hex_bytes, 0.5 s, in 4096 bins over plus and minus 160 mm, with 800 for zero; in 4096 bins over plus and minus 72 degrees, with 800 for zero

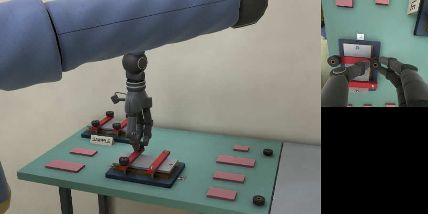R -82 500 1175, 1 100 0, 34 0 94, 21, tips 0 -23 176, 15 21 177, -15 21 177. Base. Camera 1376, -1 31 95, 100 2 0

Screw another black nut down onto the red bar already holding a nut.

7F18017FB8057FF850F4B800800800800800800800800800800800800
